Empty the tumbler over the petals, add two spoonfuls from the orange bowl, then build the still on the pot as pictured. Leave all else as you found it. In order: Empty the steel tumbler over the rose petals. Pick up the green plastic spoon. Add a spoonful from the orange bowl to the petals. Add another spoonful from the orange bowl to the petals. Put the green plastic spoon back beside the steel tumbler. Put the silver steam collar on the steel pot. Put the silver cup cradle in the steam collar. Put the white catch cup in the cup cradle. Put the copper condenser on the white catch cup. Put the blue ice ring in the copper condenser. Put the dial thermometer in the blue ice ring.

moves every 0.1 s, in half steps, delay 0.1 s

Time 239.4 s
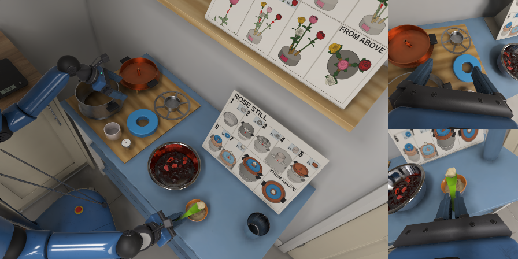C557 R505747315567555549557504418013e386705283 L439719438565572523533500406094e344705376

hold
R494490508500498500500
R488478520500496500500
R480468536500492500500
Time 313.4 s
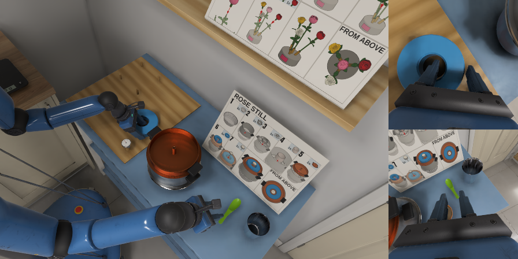C557 R532719313562572530543500410030e420702286 L459758412548587501502500400066e356705383

L500498500500500500460
L500498500500500500490
L500498500500500500490
L500498500500500500490
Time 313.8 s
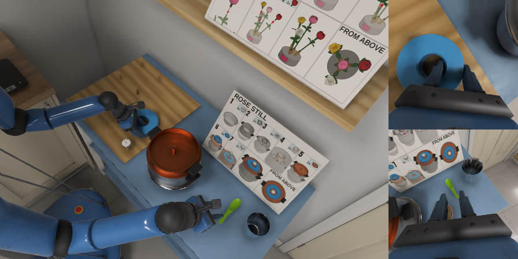C557 R532720313562572530543500410030e420702286 L459758412548588501502500400047e356705383

hold
hold
hold
hold
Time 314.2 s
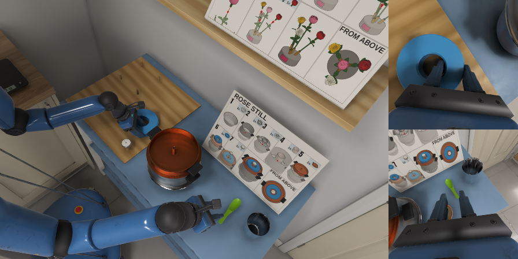C557 R532719313562572530543500410030e420702286 L459758412548588501502500400047e356705383

hold
hold
hold
hold
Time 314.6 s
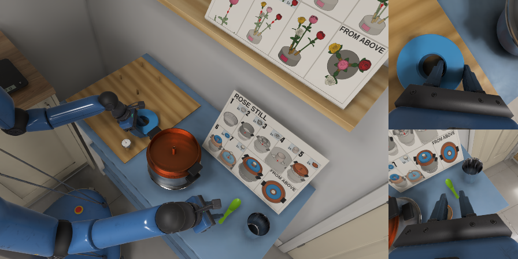C557 R532720313562572530543500410030e420702286 L459758412548588501502500400047e356705383

hold
hold
hold
hold
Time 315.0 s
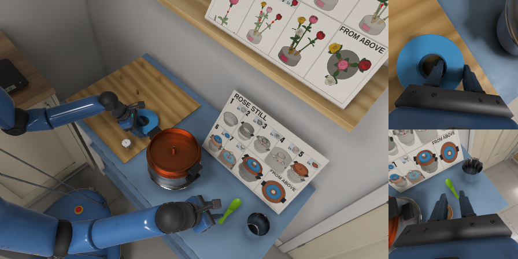C557 R532720313562572530543500410030e420702286 L459758412548588501502500400047e356705383

hold
hold
L500480500
L500458498
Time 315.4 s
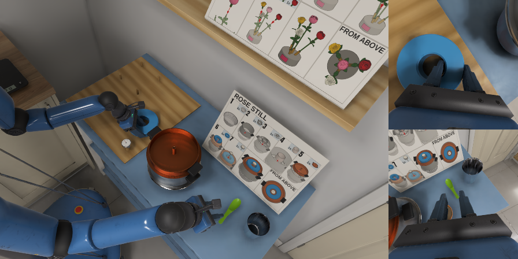C557 R532720313562572530543500410030e420702286 L459758412548588501502499400047e356705383

L504432492502504500500
L508412482502510500500
L514400474500514500500
L516396470500516500500
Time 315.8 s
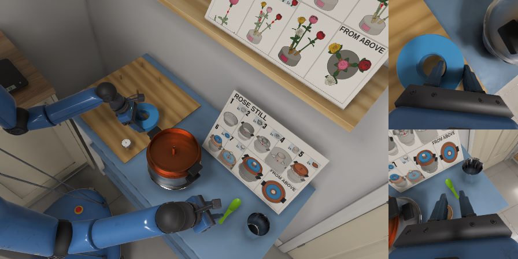C557 R532719313562572530543500410030e420702287 L461742409548588498498499400047e358705384

L518394470502516498500
L518396468500518498500
L518396466500518500500
L520400464500516500500
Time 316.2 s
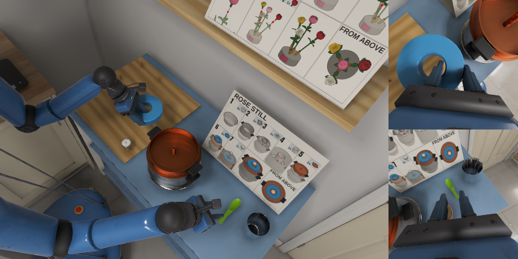C557 R532720313562572530543500410030e420702286 L465719402548587492485499401047e366704386

L528420452500516500500
L537446438502518500500
L547474422502518500500
L553492410500516498500
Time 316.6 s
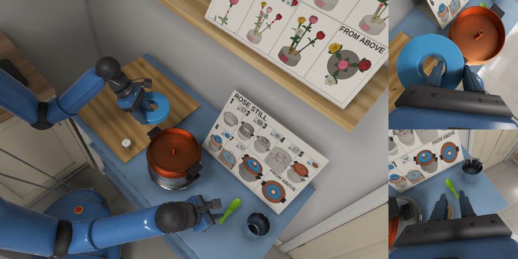C557 R532720313562572530543500410030e420702286 L472705391546588487473499404047e380700387

L555500406500516498500
L553498406500516498500
L553494406500516498500
L551492412500516498500
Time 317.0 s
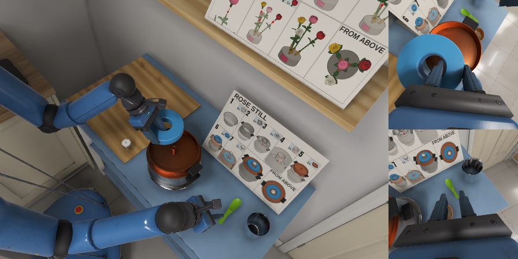C557 R532720313562572530543500410030e420702286 L484705370544588481461499408047e389697382

L537496434500512500500
L522504458500508498500
L510508482
L502506496
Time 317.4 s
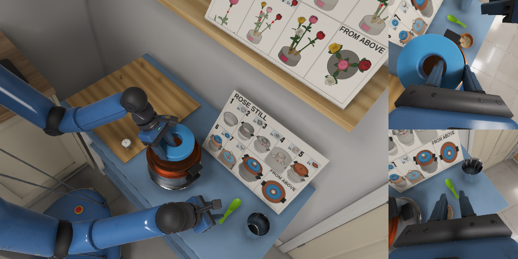C557 R532720313562572530543500410030e420702286 L491706357542588477454499411047e397693377

hold
L498498502502500500500
hold
hold
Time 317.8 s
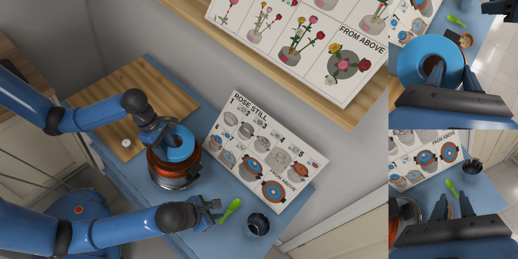C557 R532719313562572530543500410030e420702286 L491706357542588477454499411047e396693377

hold
hold
hold
L498510500502500498500
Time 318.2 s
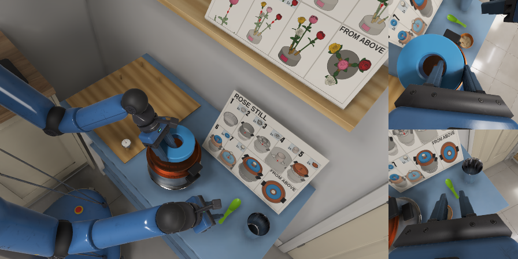C557 R532720313562572530543500410030e420702286 L492706357542588477454499411047e397693377

L496524498
L496536498502500498500
L498542500
L498540500
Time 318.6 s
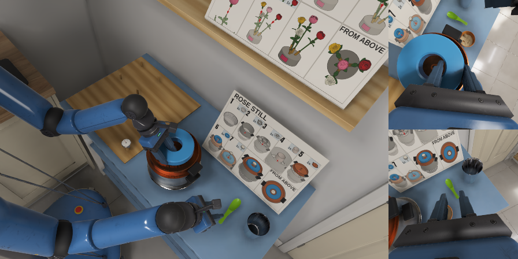C557 R532720313562572530543500410030e420702286 L491713357543588478454500411047e394694377

L498534500
L498524500
L498514500
L498504500
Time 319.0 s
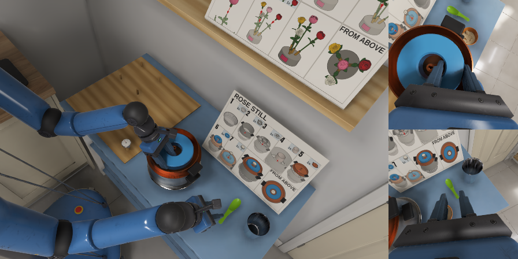C557 R532720313562572530543500410030e420702286 L491720357543588478454500411047e391696377

L500502500500500500510
L500502500500500498506
hold
hold
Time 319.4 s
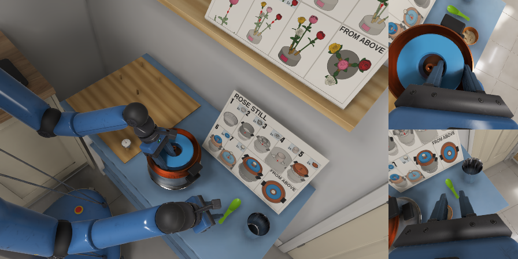C557 R532719313562572530543500410030e420702286 L491721357543588478454500411047e391696377

hold
hold
hold
hold
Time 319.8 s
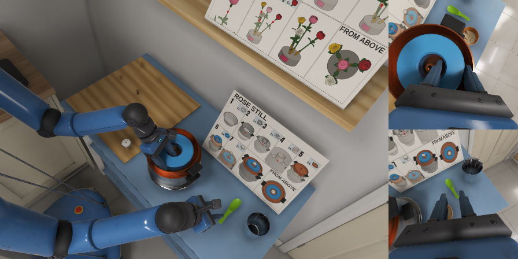C557 R532720313562572530543500410030e420702286 L491721357543587478454501411053e390696377

hold
L500488502
L498472502
L494456504500498500500
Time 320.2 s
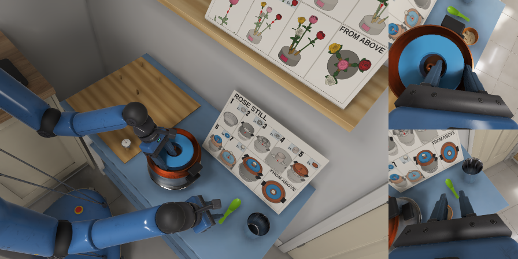C557 R532720313562572530543500410030e420702286 L491719357544587478454501411053e391696377

L486446510500496498500
L464450524498492496500
L440464537496488494514
L424486547496486492500
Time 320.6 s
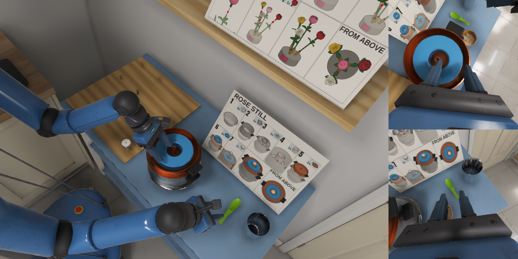C557 R532720313562572530543500410030e420702286 L485709361547586479458501409053e390697378

L418504553498484490500
L418522553498484490500
L420534551496484490500
L420538551496484490500
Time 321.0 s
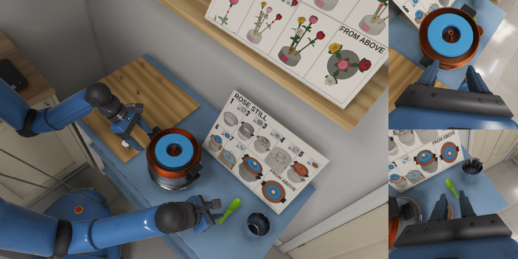C557 R532719313562572530543500410030e420702286 L467711372555582483469501405067e370703381

L420542551498482490500
L426548549498482490500
L432556545498484490500
L436564541498484490500
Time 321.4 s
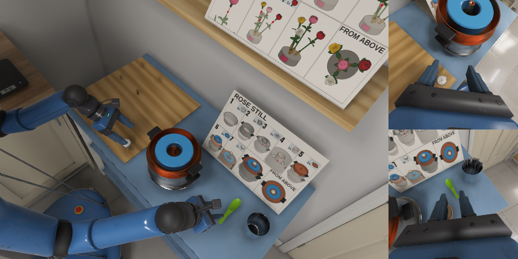C557 R532719313562572530543500410030e420702286 L450721383563577489482501402067e342705380

L444570537496484490500
L466564528498488494500
L486554516500492496500
L502538506
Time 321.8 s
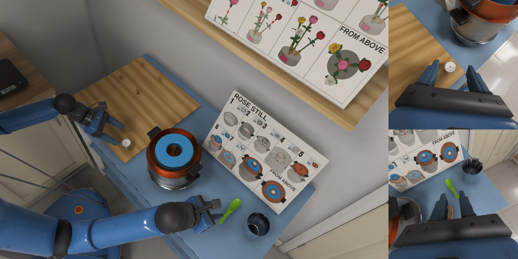C557 R532719313562572530543500410030e420702286 L441735390569572494492500400067e324701375

L508524502
L506510500
hold
hold
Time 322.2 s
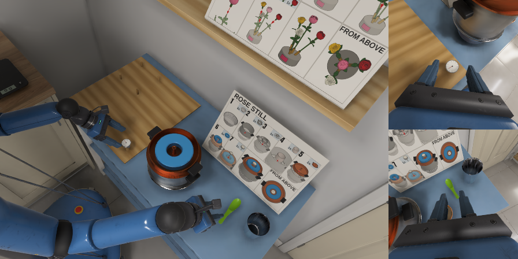C557 R532720313562572530543500410030e420702286 L442740391569572495493500400067e323701374

hold
L500500500
hold
hold
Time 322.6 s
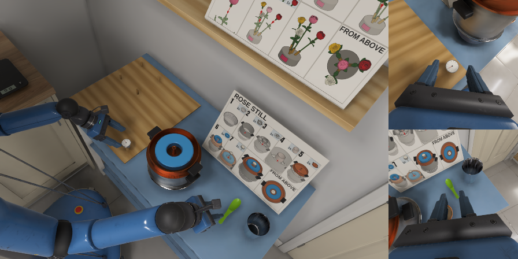C557 R532719313562572530543500410030e420702286 L441740391569572495493500400067e323701374

hold
L508516498
L518534498
L522542498
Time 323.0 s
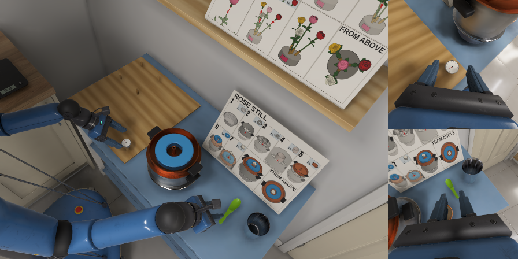C557 R532719313562572530543500410030e420702286 L443742391569572495493500400067e324701375

L520540498
L514526498
L506514498
hold
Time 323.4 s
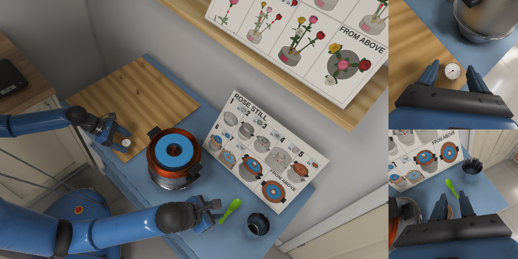C557 R532720313562572530543500410030e420702286 L447750390569572495493500400067e328702376

L500500500
L500500500500500500460
L500500500500500500460
L500500500500500500460
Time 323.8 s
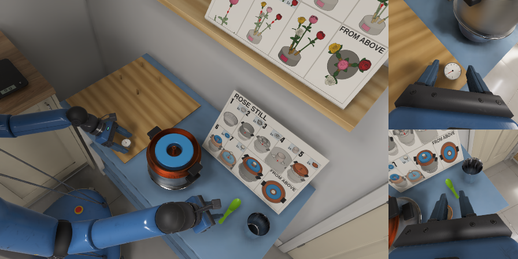C557 R532719313562572530543500410030e420702286 L447750390569572495493500400067e328702377

hold
hold
L500500500500500500460
L500500500500500500460
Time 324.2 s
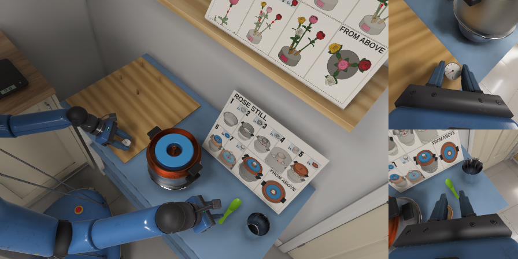C557 R532719313562572530543500410030e420702286 L447750390569572495493500400039e328702377

hold
hold
hold
hold
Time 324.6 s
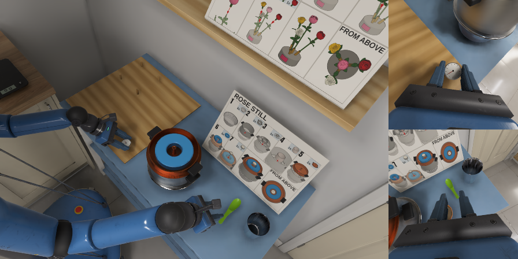C557 R532719313562572530543500410030e420702286 L447750390569572495493500400039e328702377

hold
hold
hold
L500488500
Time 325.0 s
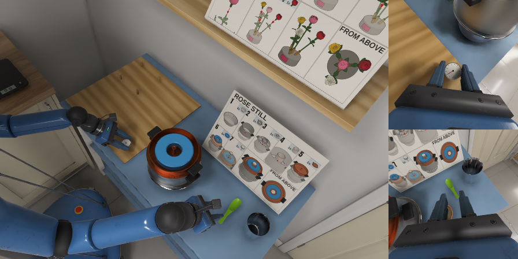C557 R532719313562572530543500410030e420702286 L447750390569572495493500400039e328702377

L500474500
L502452500
L504436498500502500500
L510426494500504500500
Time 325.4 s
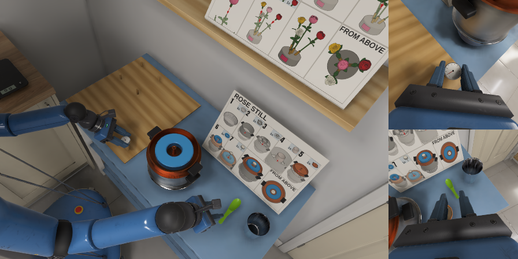C557 R532719313562572530543500410030e420702286 L447742390569572495493500400039e328702377

L518420490500506500500
L526416488500506500500
L532412484500508500500
L536410482500512500500
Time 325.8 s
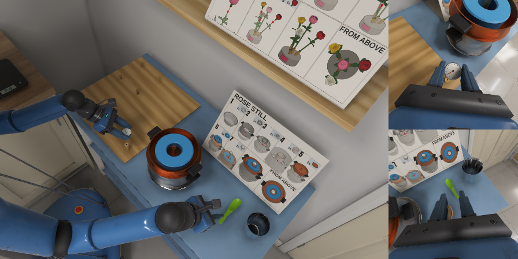C557 R532719313562572530543500410030e420702286 L451724388569572492489500401039e334704378

L540412480500512500500
L550422476500512500500
L562436471498512500500
L576452465498512500500
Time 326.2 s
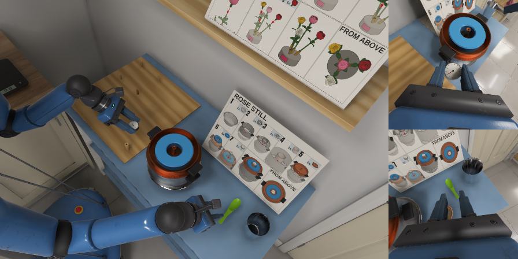C557 R532719313562572530543500410030e420702286 L460708384568572487481501402039e351705381

L584464461500512500500
L588470459500512500500
L588474459500512500500
L586484459500512498500
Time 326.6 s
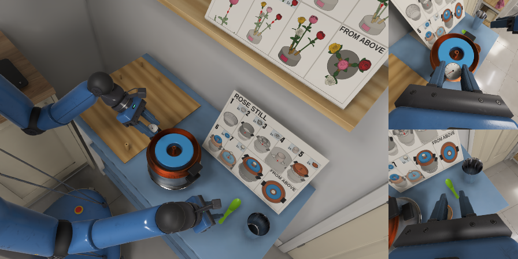C557 R532720313562572530543500410030e420702287 L481698374566572479470500404039e374702383

L580496463500510498500
L558506473500508498500
L534512484
L514514492
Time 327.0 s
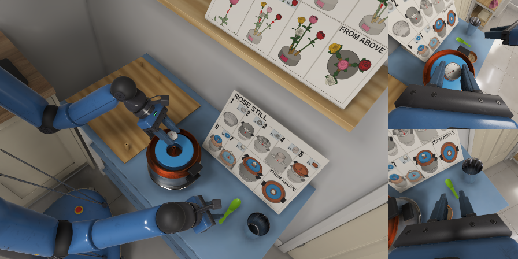C557 R532720313562572530543500410030e420702286 L496698367565572475464500407039e389697382

R498498500 L502510498500502500500
L498506502
hold
L500500500
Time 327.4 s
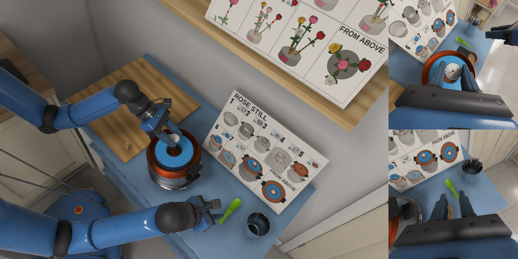C557 R532719313562572530543500410030e420702286 L497700367564572474463500407039e389697381

hold
hold
hold
hold
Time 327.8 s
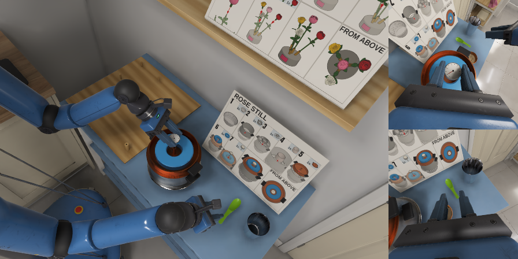C557 R532720313562572530543500410030e420702286 L497700367564572474463500407039e389697381

hold
hold
L500514500
L500528500
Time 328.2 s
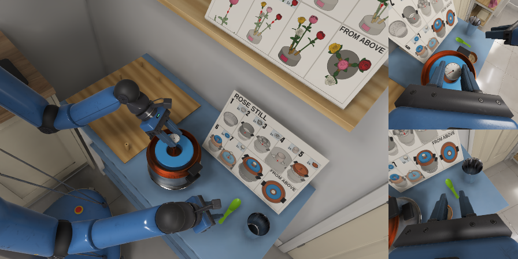C557 R532719313562572530543500410030e420702286 L497700367565572474463500407039e389697381

L500530502
L500526502
L500526500
L500526500
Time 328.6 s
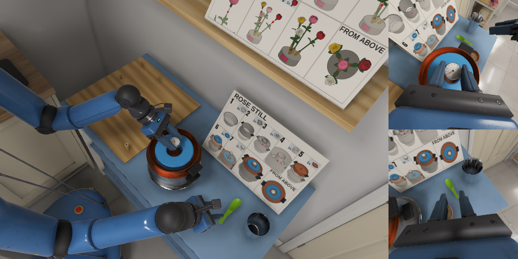C557 R532719313562572530543500410030e420702286 L497707367564572474463500407039e387698382

L500524500
L500520500
L500516500
L500510500
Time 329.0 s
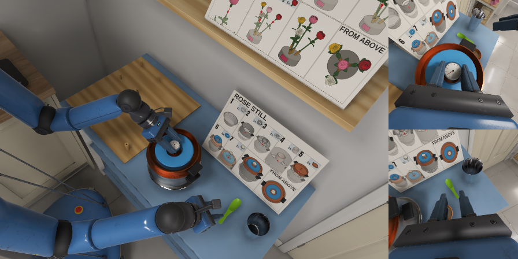C557 R532719313562572530543500410030e420702286 L497712367564572474463500407039e385699382

L500506500
L500504500500498500522
hold
L500502500500500500500
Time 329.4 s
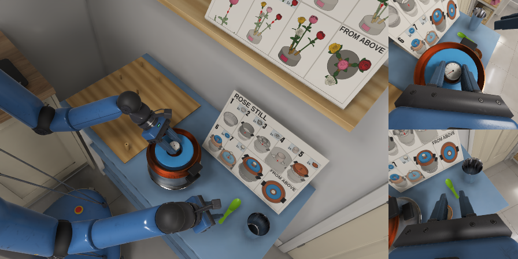C557 R532719313562572530543500410030e420702286 L497713367565572475464500407039e384699381

hold
hold
hold
hold
